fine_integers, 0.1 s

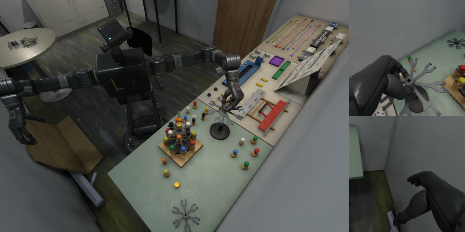R 397 -398 280, 3 20 -98, 99 -15 0, 96, tips 15 -12 123, 21 106 124, 4 106 125, -13 107 122, -28 104 102. L 441 514 236, 16 -36 -92, -92 -39 0, 11, tips 15 -28 124, 15 -62 126, 7 -45 64, -10 -43 57, -22 -41 51. Base. Camera 939 181 913, -60 7 -80, 20 98 -6
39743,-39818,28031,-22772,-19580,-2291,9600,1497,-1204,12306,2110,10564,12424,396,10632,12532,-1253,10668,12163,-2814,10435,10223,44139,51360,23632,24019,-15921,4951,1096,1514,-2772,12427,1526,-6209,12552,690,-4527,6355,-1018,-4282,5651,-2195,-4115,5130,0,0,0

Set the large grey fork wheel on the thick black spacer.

39730,-39830,28029,-22769,-19569,-2283,9600,1492,-1200,12307,2112,10562,12425,393,10631,12533,-1256,10666,12164,-2816,10434,10224,43614,51843,22325,23948,-16015,4956,0,1576,-3782,12181,1690,-5319,12296,688,-4529,6333,-1029,-4297,5630,-2191,-4228,5072,2,-13,-2
